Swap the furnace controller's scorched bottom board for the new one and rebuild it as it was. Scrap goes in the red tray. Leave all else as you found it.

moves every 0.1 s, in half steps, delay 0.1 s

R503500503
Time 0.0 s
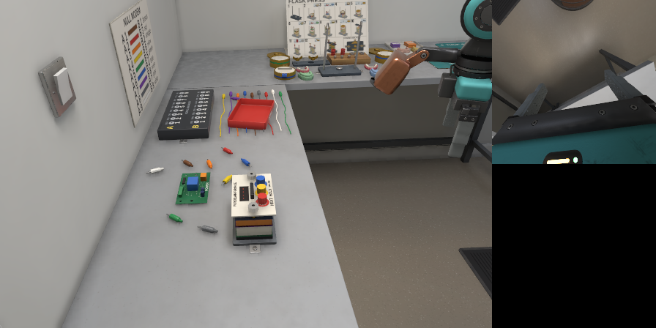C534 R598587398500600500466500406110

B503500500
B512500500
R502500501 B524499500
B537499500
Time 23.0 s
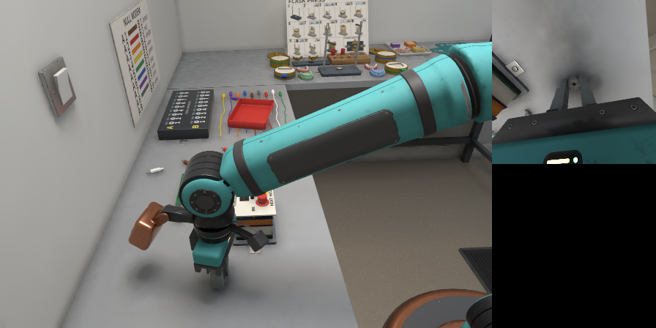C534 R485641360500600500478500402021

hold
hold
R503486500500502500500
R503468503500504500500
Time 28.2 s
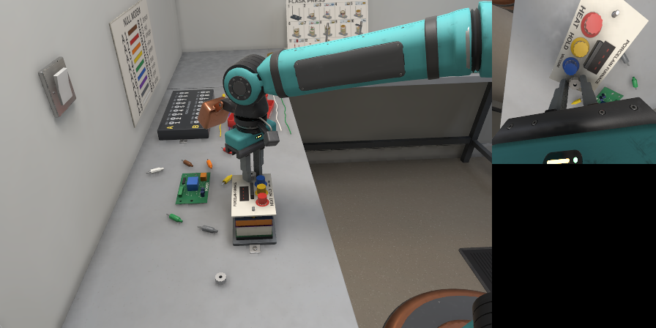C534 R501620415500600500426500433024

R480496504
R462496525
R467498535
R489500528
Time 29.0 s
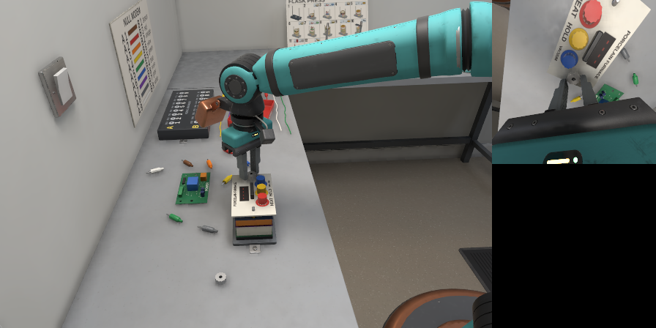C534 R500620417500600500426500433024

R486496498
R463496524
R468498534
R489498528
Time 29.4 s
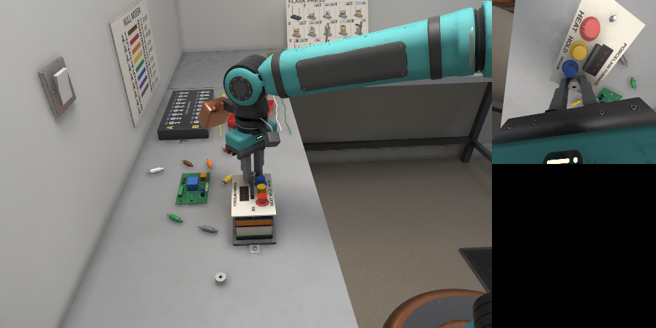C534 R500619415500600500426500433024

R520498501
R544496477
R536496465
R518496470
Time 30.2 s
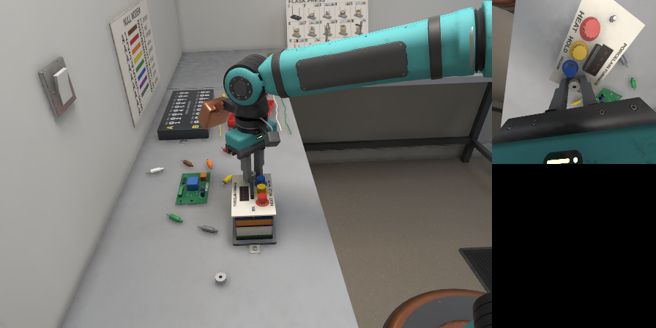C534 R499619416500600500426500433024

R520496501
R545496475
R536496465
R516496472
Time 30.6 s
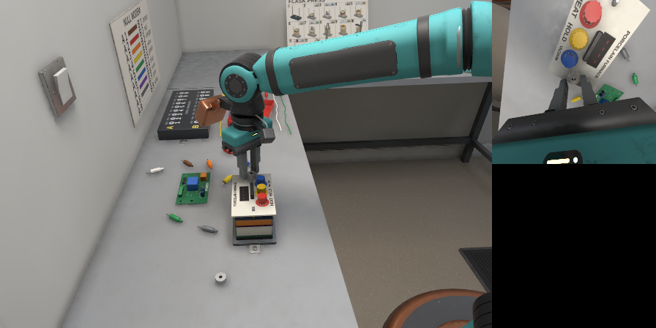C534 R500620416500600500426500433025

R484498500501500498500
R463498524
R468500534
R489500528
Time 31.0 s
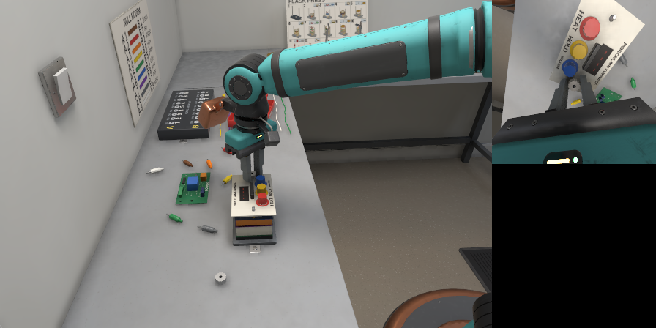C534 R500619415500600500426500433023

R521498500
R544496477
R536496465
R516496472
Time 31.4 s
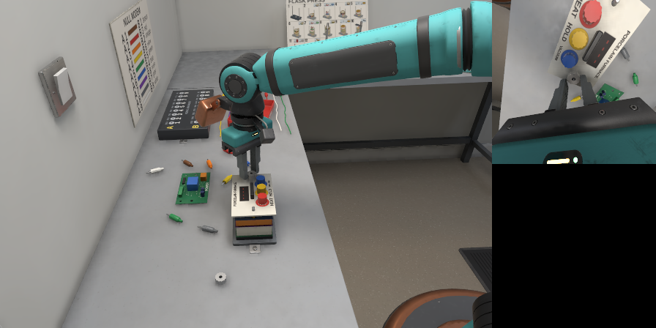C534 R500620417500600500426500433025

R486496498
R463498524
R468498534
R489500528
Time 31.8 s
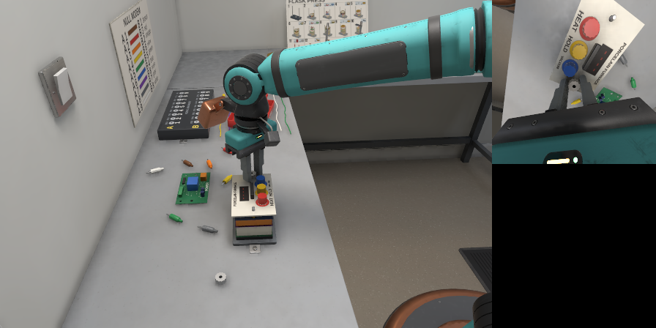C534 R499619416500600500426500433023

R521498500
R544496477
R536496465
R519496469
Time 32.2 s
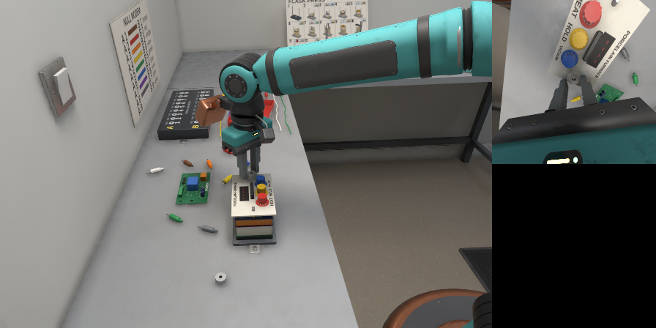C534 R500619417500600500426500433025

R496498489
R482498503
R485498511
R495498512
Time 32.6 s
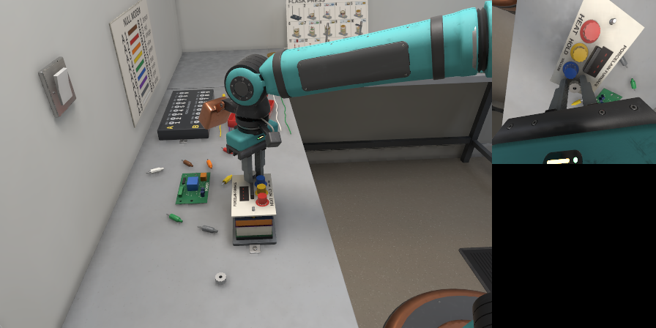C534 R501619414500600500426500433024

R502498507
R505498504
hold
hold
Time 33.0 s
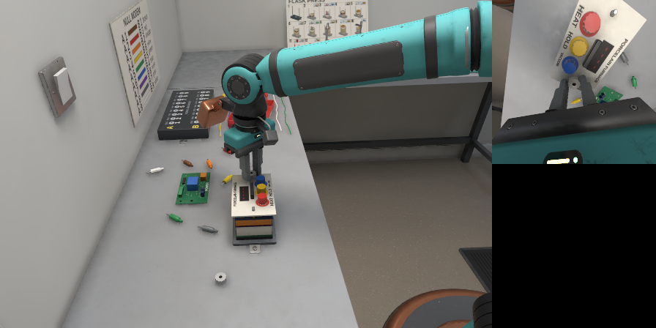C534 R501619415500600500426500433023

hold
R514498496
R523498491
R519498484
R505496485
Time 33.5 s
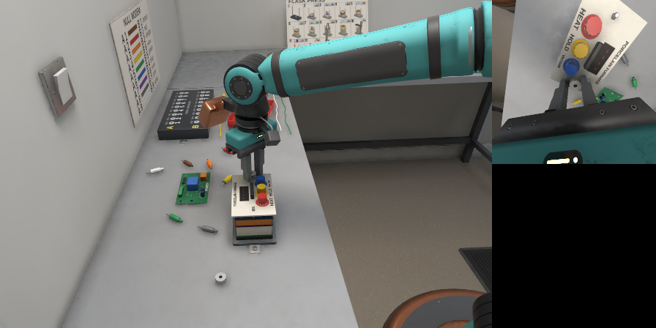C534 R502619415500600500426500433025

R480496504
R462496525
R467498535
R488500529
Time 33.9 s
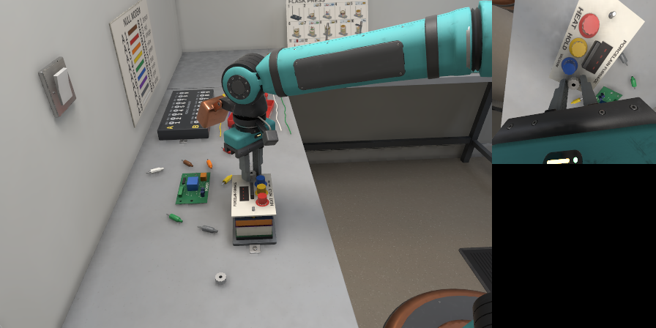C534 R499619417501600500426501433024

R520498501
R544498477
R536496465
R518496470
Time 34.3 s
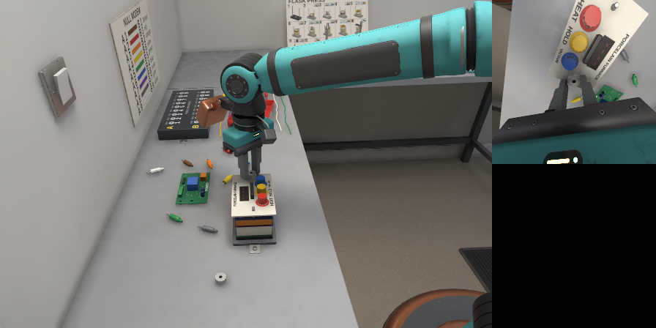C534 R501619415500600500426500433024

R486496498
R463496524
R467498535
R489498528
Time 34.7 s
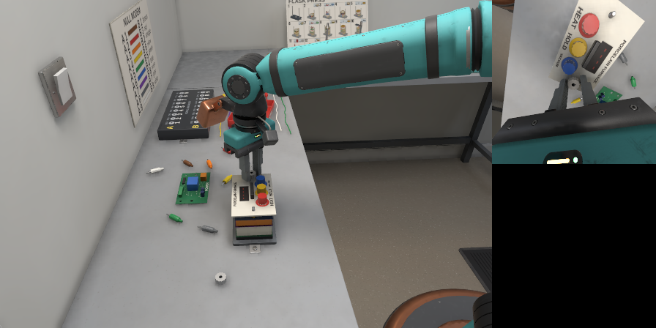C534 R499619416500600500426500433024

R521498500
R545496475
R536496465
R516496472
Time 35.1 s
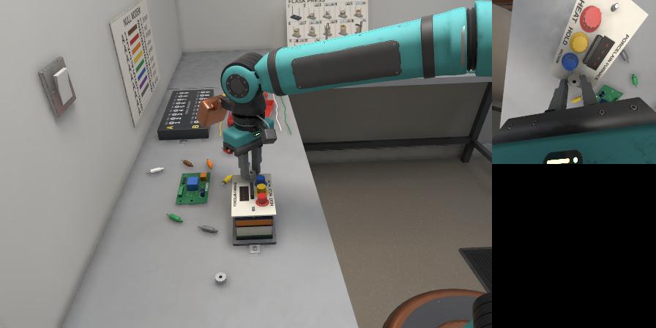C534 R501619415500600500426500433024

R484498500
R463498524
R468498534
R489500528
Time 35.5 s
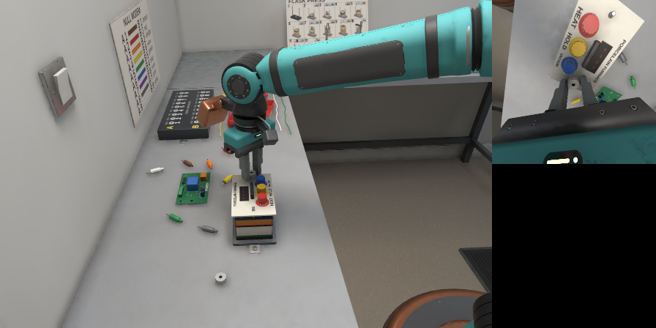C534 R499619416500600500426500433024

R520498501
R544498477
R536496465
R518496470
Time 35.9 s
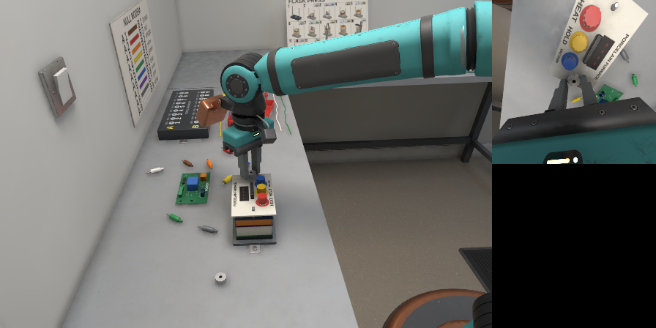C534 R501619416500600500426500433025

R484496500
R463496524
R467498535
R489500528
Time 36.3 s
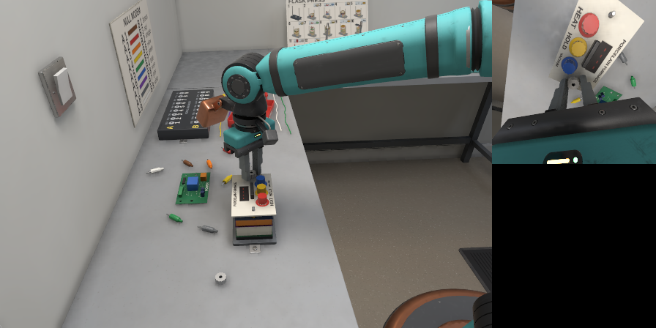C534 R499619416500600500426500433024

R523498501
R545498475
R536496465
R515496473
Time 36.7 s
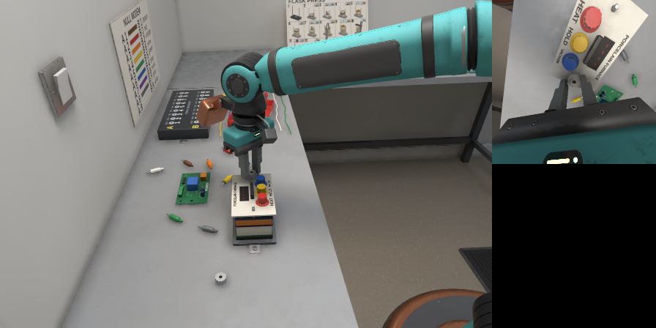C534 R501619416500600500426500433025

R482498500
R461498524
R468498534
R492498528
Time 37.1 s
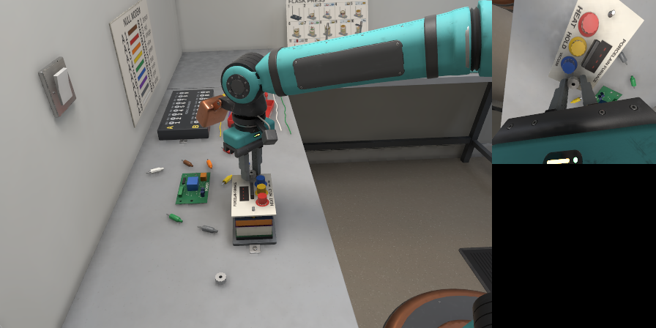C534 R498619417501600500426501433024

R523498501
R545496475
R536496465
R518496470
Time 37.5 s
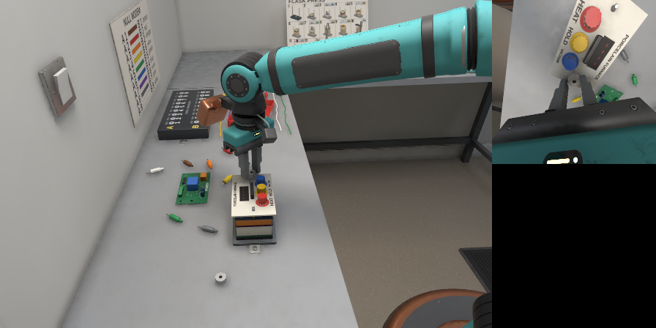C534 R501619416500600500426500433024

R494498489
R480498504
R485498511
R497498513
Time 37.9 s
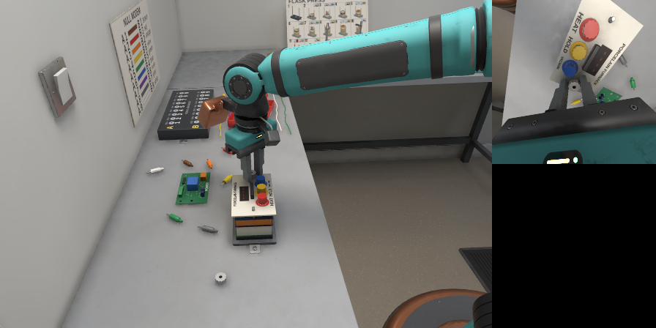C534 R500619415500600500426500433024

hold
hold
hold
hold
